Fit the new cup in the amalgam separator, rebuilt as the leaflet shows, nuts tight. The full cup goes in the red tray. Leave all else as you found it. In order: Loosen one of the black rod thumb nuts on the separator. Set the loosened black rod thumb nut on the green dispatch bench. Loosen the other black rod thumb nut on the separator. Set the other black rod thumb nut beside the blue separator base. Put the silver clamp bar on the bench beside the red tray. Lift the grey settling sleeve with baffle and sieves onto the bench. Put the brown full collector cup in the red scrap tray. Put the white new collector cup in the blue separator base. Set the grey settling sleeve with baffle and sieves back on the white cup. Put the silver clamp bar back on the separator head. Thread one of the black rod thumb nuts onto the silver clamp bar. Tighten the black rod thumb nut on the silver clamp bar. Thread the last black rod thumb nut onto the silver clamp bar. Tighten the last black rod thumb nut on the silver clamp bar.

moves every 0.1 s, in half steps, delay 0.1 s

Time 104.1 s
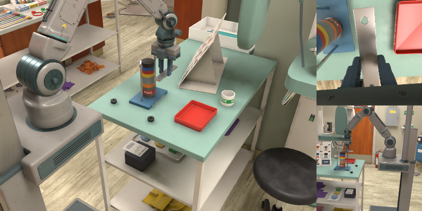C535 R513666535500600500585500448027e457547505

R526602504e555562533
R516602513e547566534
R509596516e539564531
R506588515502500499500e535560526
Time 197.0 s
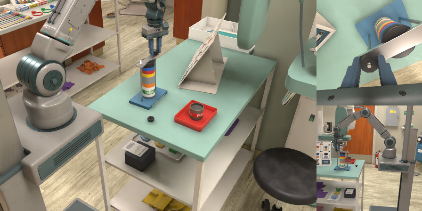C535 R499654570500600500417500444027e457550508

R500500500502526499500e497498499
R500500500499532498500
R502500499500534500500
R502500499500524500500
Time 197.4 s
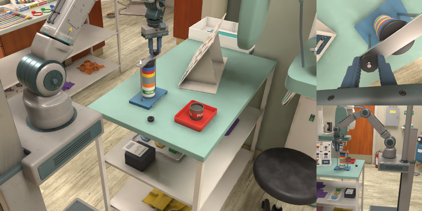C535 R499654570500600500409500459027e456550509

hold
hold
R500500500500506500500
R500500500500506500517
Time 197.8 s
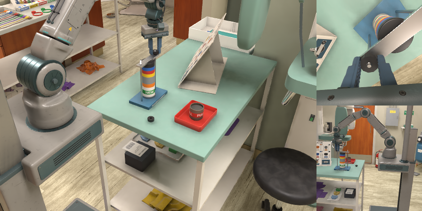C535 R499654570500600500407500463027e455550509

hold
hold
hold
R500498500
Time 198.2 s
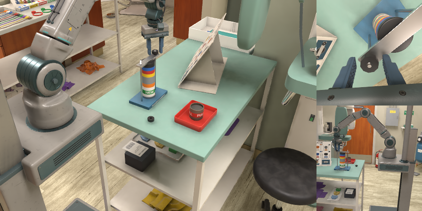C535 R499654570500600500406500465044e455550509

R500486500
R499472498
R499462494500496500500
R502462484499488498500
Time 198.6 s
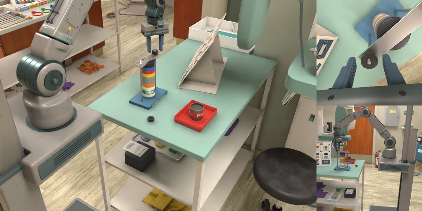C535 R499649570500600500407500464044e454548508

R504478459497466499500
R504498433497444499508
R505518411497424499500
R504528398497414499500
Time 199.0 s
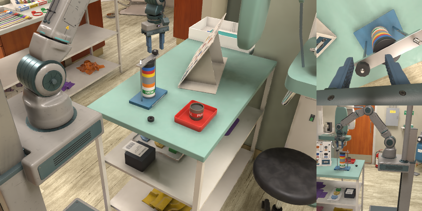C535 R500648557502600499427501432052e454542499

R501536395501408502500e524478429
R497540397503406507500
R496548399503406512500
R493558407500406511500
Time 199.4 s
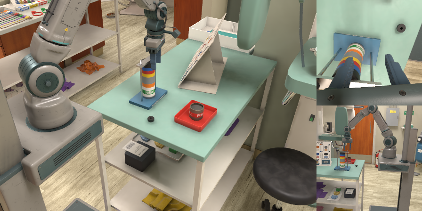C535 R501655538499600501477501403052e458539488

R489574420499410507500
R489586433499418503500
R487594445500426500500
R487598454501432497500
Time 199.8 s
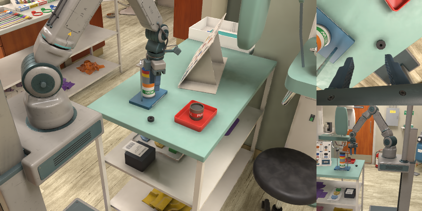C535 R498674520495600498545501411052e470544480

R485594461502438495500
R487586469504448494500
R491562480505464496500
R495538489503478497500
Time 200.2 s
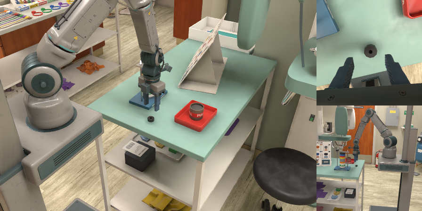C535 R496692513499600500575501434052e478552484

R498518494501490497500
hold
hold
hold
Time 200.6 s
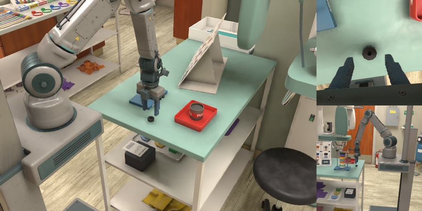C535 R496694513500600501578500438052e479553485

R500506500
R500514500
R500526500
R501534502
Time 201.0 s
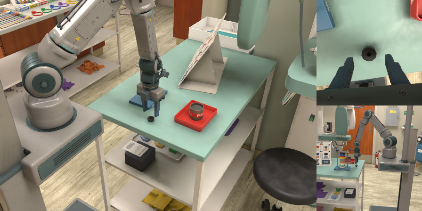C535 R496697513500600501578500438052e480555487

R501536502
R500534500
R499526498
R500518500
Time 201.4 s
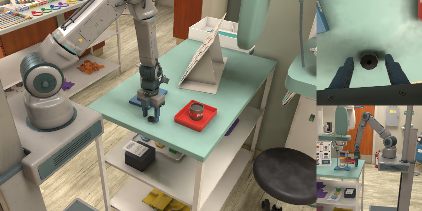C535 R496704513500600500578500437052e482561492

R500510500
hold
hold
R500498500500498500466
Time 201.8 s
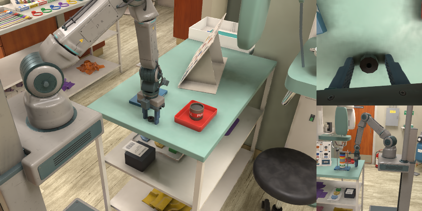C535 R496705513500600500578500437052e483562493

hold
hold
hold
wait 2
R500488500
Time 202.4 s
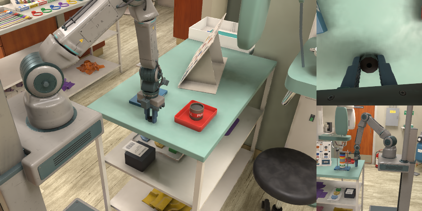C535 R496705513500600500579500438027e483562493

R499472503500496500500e493480479
R495448509500474500500e488464462
R488432518500446500500e482456449
R484428524498422501500e483458444
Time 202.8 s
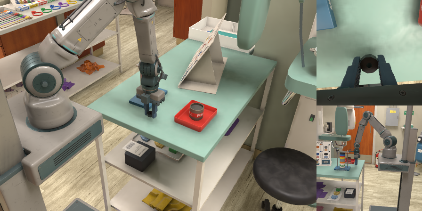C535 R495695515500600500589500455027e480555486

R483430527498410501500e489466444
R486424528500404500500e489468439
R490416526500404500500e485468435
R492406523500404500500e482470432
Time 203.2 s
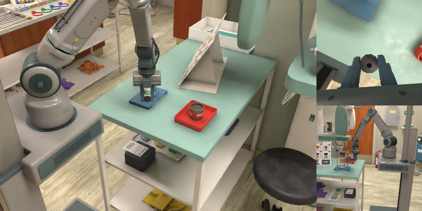C535 R491679520500600500598500521027e477547473

R495398524500406500500e480472433
R498396525500406500500
R497400528500406500500
R493410534499404503500
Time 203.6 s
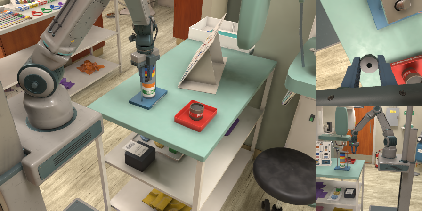C535 R490657526501600500561499579027e472542460

R490420543499404503500
R488434553501404502500e521516489
R484446559500404500500e531526502
R482460560500410500500
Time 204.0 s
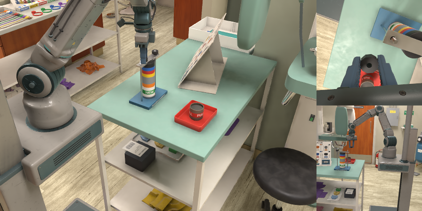C535 R488642536500600500494500600027e475544458

R483472557500422500500
R486482543500442500500
R490490528500464500500
R495496513500482500500
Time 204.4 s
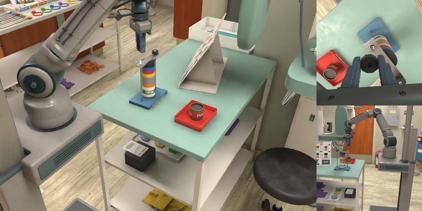C535 R485638545500600500452500588027e480549462

hold
R500500500
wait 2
R500502500501496502500
R500504500501488502500
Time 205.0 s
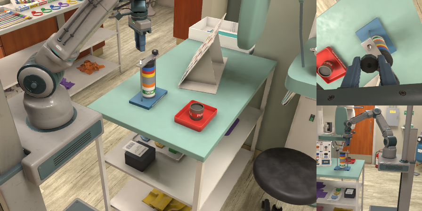C535 R484638545500600500449500586027e481550462

R500506500500478500500
R500510500500470500500
R500512500500462500500
R500514500500456500500
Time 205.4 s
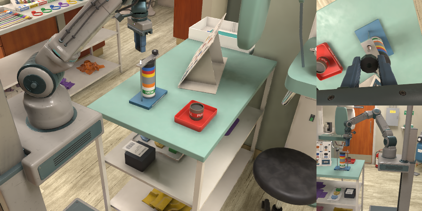C535 R484639546500600500435500576027e484553462

R500514500500454500500e524526496
R500518500500454500500e526528495
R500522500500460500500e523526499
R500526500500468500500e518524501
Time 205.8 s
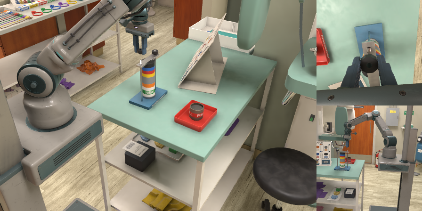C535 R485643545499600500413500550027e489558461

R498524501500482500500e512516502
R500518500e507508501
Re503502501
hold
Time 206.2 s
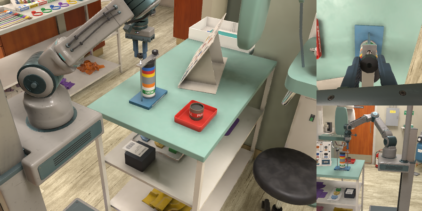C535 R484647546499600500408499540027e491560462

hold
hold
R500502500
R500504500499498498500
R500506500
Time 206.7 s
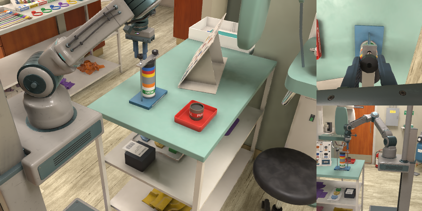C535 R484648545500600500408500540027e491560462

R500508500
R499510498
R498510501
R498510501
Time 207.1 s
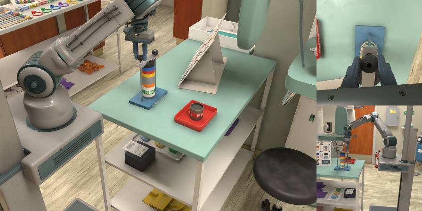C535 R484649545500600500408500539027e491561463

R500510500
R500510500
R500510500
R500510500
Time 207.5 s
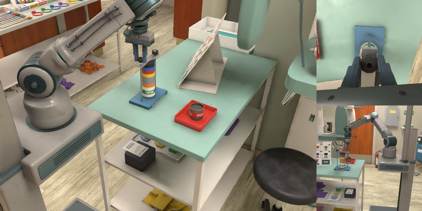C535 R484652545500600500408500539027e492562463

R500508500
hold
R500502500
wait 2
R500502500502546499500
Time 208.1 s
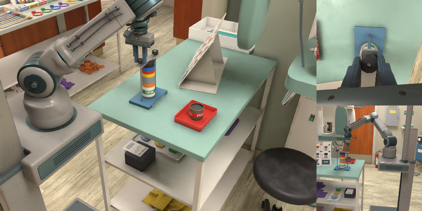C535 R484653545500600499408500539027e492562464

R500500500502592499500e475468508
R500500500502612499500
R500500500502614499500
R500500500502614499500
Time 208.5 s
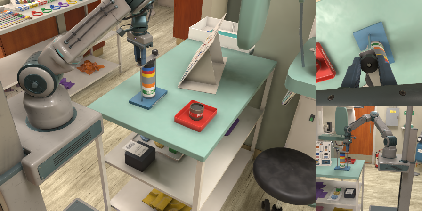C535 R484653545500600500449500586027e485555467

R499500498502614499500
R499500498502614499500e462468518
R499502498500614500500
R499502498500614500500
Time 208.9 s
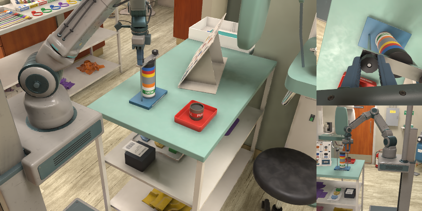C535 R484653545500600499530500595027e477548471

R499502498500614500500
R499502498500614500500
R499502498502614499500
R499502498502614499500e467480521
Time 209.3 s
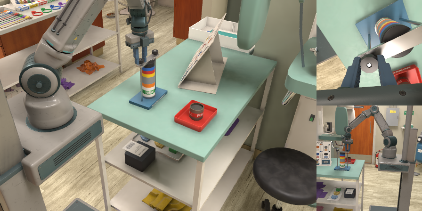C535 R484653546500600500591500541027e469542476

R498502496500614500500
R498502496500614500500
R498502496500612500500
R498502496500612500500
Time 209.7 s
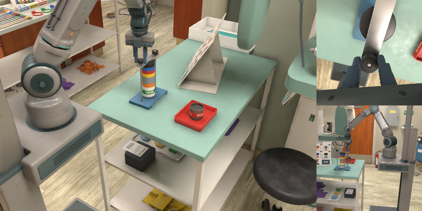C535 R484653546500600500592500460027e462538481

R498502496500614500500e473492518
R497502497500614500500
R497502497500614500500
R497502497500614500500
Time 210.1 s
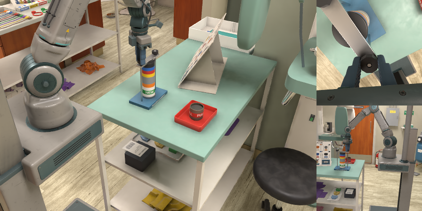C535 R485653545500600500532500405027e456537485

R497502497500614500500
R497502499500614500500
R497504499502614499500e480496515
R497504499502612499500
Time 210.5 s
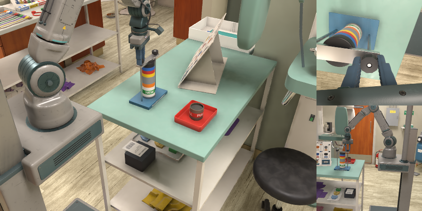C535 R485653545500600500451500413027e451536489

R497504499502604499500
R497504499500568500500
hold
hold
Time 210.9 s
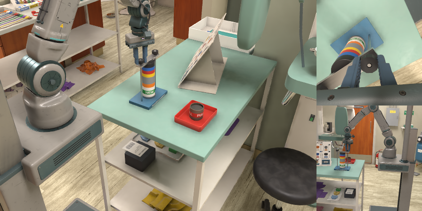C535 R484653545500600500411500455027e448535491

hold
R500500500500500500500
hold
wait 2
R498502501500450500511
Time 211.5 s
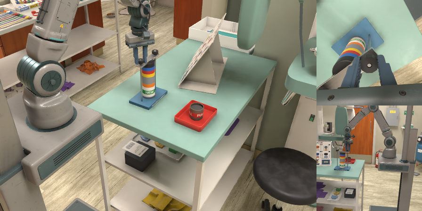C535 R484653545500600500410500457027e448535491

R497502499500402500500
R497502499500384500500
R500500500500384500500
R500500500500384500500e528504479
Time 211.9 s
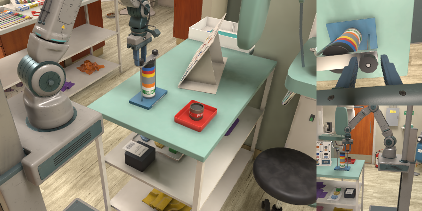C535 R484653545500600500465500406038e451536489

R500500500500384500500
R502500499500384500500
R500500500500384500500
R500500500500384500500e532510478
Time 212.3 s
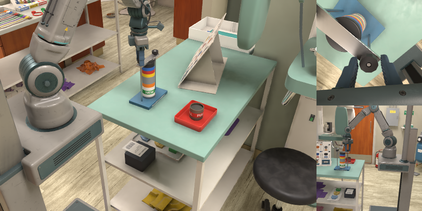C535 R484653545500600500547500412038e457537484

R499500498498384501500
R502500499498384501500
R501500502500384500500
R500500500500384500500e535516474
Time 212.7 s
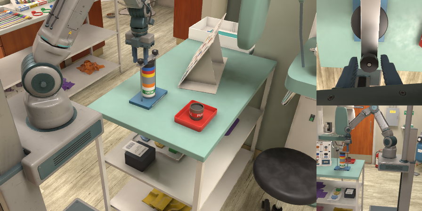C535 R484653545500600500598500478038e464539480

R499500498500384500500
R500500500500384500500
R500500500500384500500
R500500500500384500500e541526474
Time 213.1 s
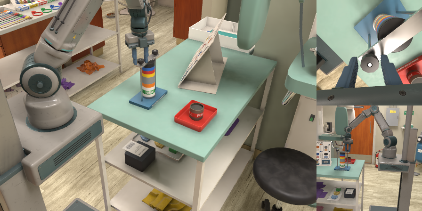C535 R484653545500600500581500559038e471543475

R500500500500384500500
R500500500500384500500
R500500500499384498500
R500500500499384498500e542536476
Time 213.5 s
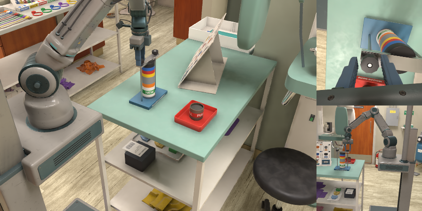C535 R484653545500600500519500598038e478548471

R500500500500384500500
R500500500500384500500
R500500500500384500500
R500500500500384500500e540546481
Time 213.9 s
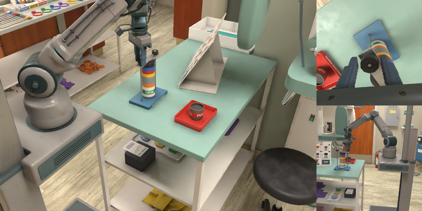C535 R484653545500600500430500571038e488557465

R502502499500392500480
R502502499500430500500
R498500501
hold
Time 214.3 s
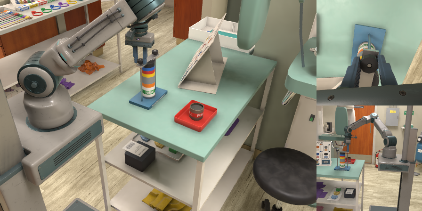C535 R484653545500600500404500527028e493563463

R500500500500508500500
R500500500500548500500
R500500500500592500500
R500500500500614500500e467460519
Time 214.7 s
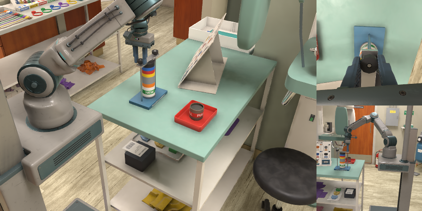C535 R484653545500600500418500557027e490559464

R500500500500618500500
R500500500500620500500
R499500498500620500500
R499500498500618500500e463466520
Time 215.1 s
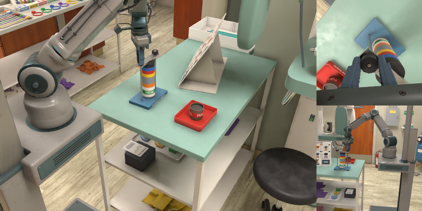C535 R484653545500600500491500600027e481551469

R499500498500618500500
R499500498500620500500
R499500498500620500500
R499500498500618500500
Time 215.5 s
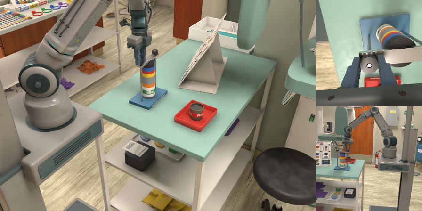C535 R484653546500600500563500578027e475546473

R499500498500618500500e464480522
R498500496500618500500
R498500496500618500500
R498500496500618500500
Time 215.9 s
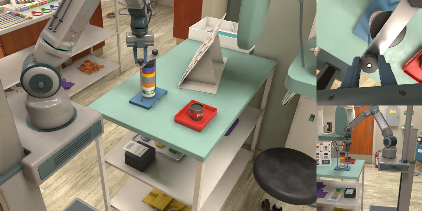C535 R484653546500600500600500492027e465540479

R498500496498618501500
R497500497498620501500e472490521
R497500497500620500500
R497500497501618502500
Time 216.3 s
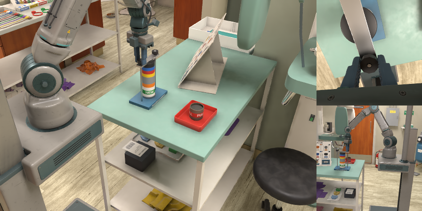C535 R485653546500600500557500418027e458537483

R497500497501618502500
R497500497500618500500
R497500499500618500500
R497500499500618500500
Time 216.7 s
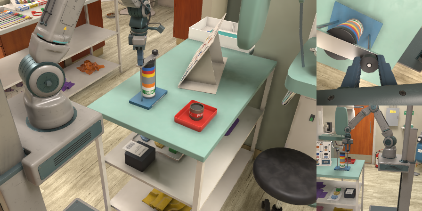C535 R484653545500600500485500401027e453536487

R497500499500618500500e480496515
R497500499500620500500
R497500499500612500500
R497500499500570500500
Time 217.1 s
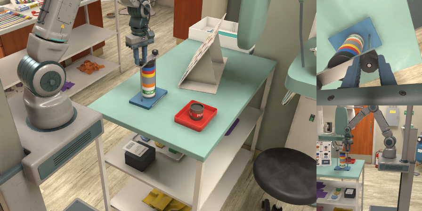C535 R484653545500600500410500456027e448535492

R497500499500526500500
hold
hold
R497500499500450500511
